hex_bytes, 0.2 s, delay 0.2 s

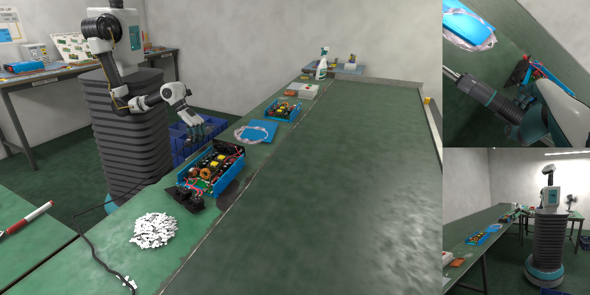R -109 504 1006, 0 100 0, 89 0 -47, 33, tips 15 19 124, 21 66 126, 4 67 126, -12 67 122, -27 64 109. Base. Camera 556, 0 48 88, 100 0 0

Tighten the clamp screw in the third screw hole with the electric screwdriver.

800800800800800800D07800800800800800800800800800800800800800800800800800800
